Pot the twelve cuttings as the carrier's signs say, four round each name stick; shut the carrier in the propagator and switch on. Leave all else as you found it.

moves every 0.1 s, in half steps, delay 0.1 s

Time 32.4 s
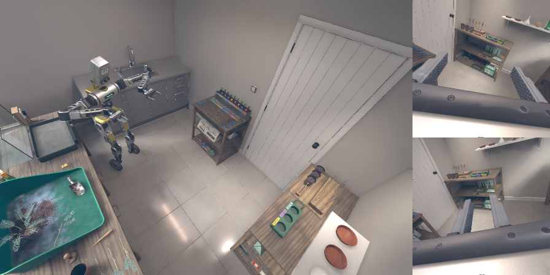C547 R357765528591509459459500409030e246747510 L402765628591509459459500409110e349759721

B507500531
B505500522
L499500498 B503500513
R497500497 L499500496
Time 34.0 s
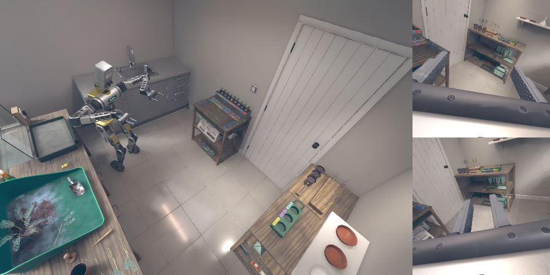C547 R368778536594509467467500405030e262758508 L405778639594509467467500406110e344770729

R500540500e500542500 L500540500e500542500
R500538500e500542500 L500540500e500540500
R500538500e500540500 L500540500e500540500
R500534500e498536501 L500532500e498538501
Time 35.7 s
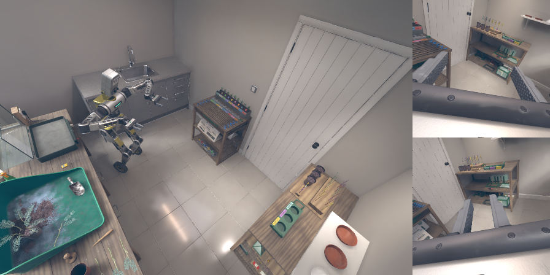C547 R384790534595509470470500405030e276772504 L418790639595509470470500405110e353784727

B561501516
B565501517
B568501518
B569501518
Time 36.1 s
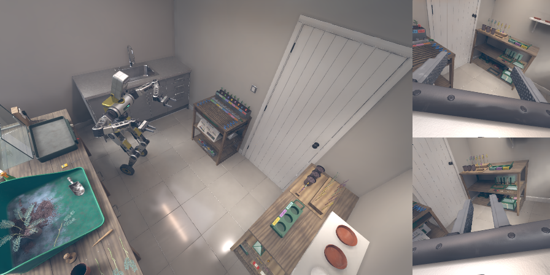C547 R414790532596509475475500403030e306772497 L443790638596509474474500403110e373784723

B568501518
B566501517
B563501517
B558501516
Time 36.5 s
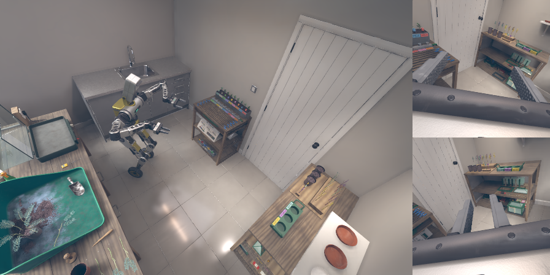C547 R447790531598509480480500402030e342772491 L471790639597509480479500402110e396784720

B552501514
B544501511
B535500509
B525500507
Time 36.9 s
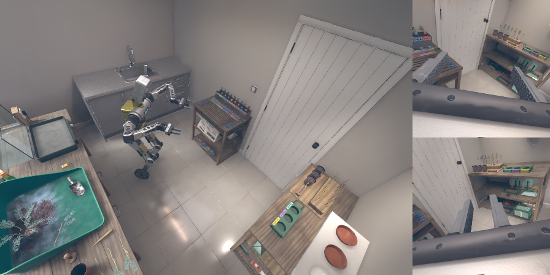C547 R472790532598509484484500401030e369772488 L491791641598509483483500401110e414784719

B515500504
B507500501
B505500500
B509500499
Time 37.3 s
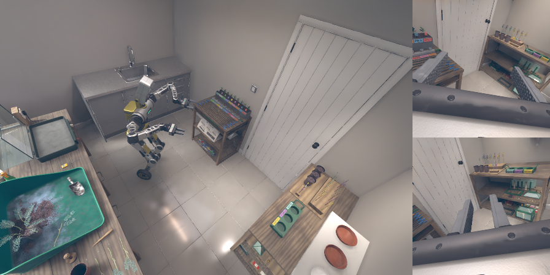C547 R478790533598509485485500401030e379772487 L496790641598509484484500401110e420784719

B518500497
B526500496
B533500496
B539500495
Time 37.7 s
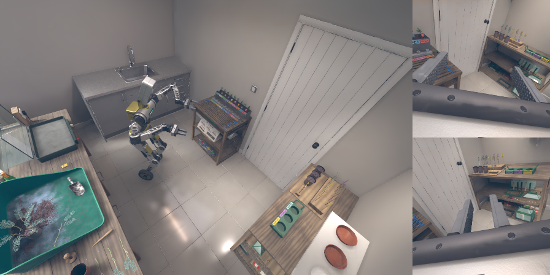C547 R485790530598509484484500401030e384772485 L504790639598509484483500401110e427784717

B545499494
B550499493
B555500492
B560500492
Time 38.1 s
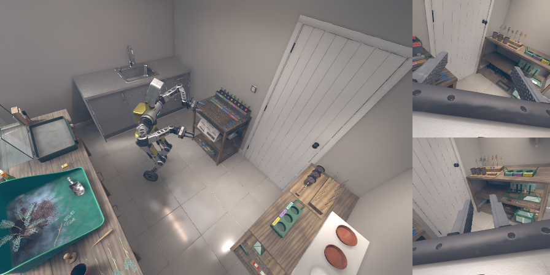C547 R503790524598509482482500402030e400772481 L524790632598509482482500402110e447784712

B564500491
B567499491
B569499490
B571499490
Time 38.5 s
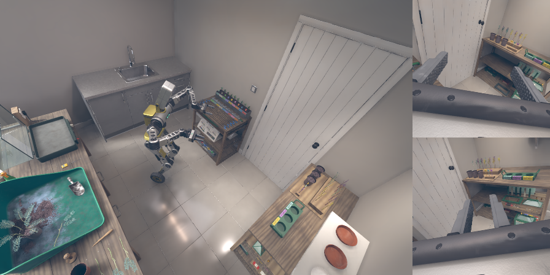C547 R528790515597509479479500402030e424772475 L552790623597509479479500402110e477784705

B573499490
B574500490
B573500490
B572499490
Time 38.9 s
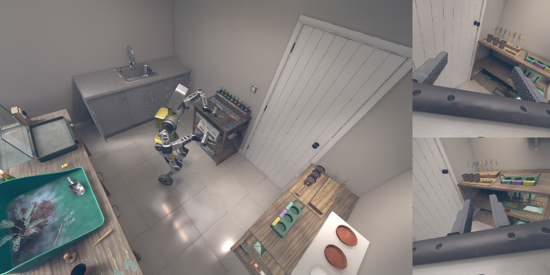C547 R557790504597509477476500403030e450772468 L584790611597509476476500403110e510784696

B570499490
B568499491
B564500491
B561500491
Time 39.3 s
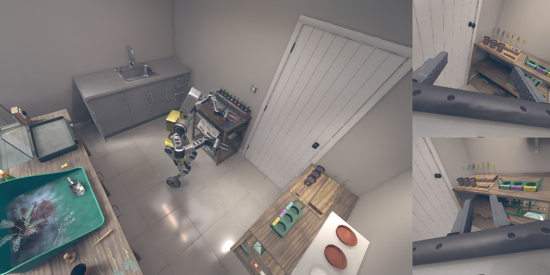C547 R583790493596509474474500404030e476772459 L613790599596509473473500404110e543784686

B556500492
B552499493
B546499494
B540500494
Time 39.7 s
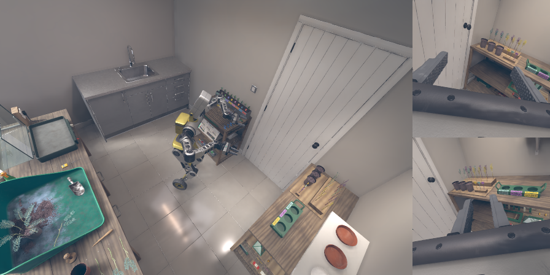C547 R604790484595509472471500404030e497772452 L636790589595509471471500404110e569784677

B534500495
B527500496
B520500498
B513500498
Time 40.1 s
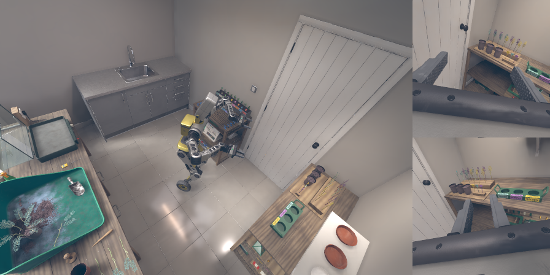C547 R615791478595509470470500405030e509772448 L650791582595509470470500405110e585784671

B506500499
hold
hold
hold
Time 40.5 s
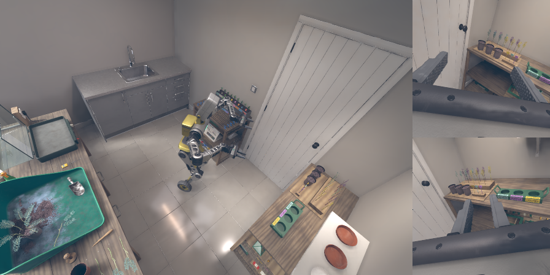C547 R617790477595509470470500405030e512772446 L651790582595509470470500405110e588784670

hold
hold
B503500500
B509500499
B516500498
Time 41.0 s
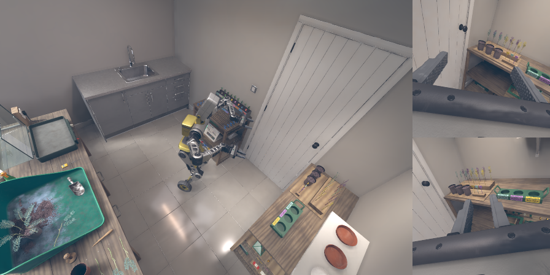C547 R618790477595509470470500405030e512772446 L652790581595509470469500405110e588784669

B524500497
B531500496
B538500495
B545500495
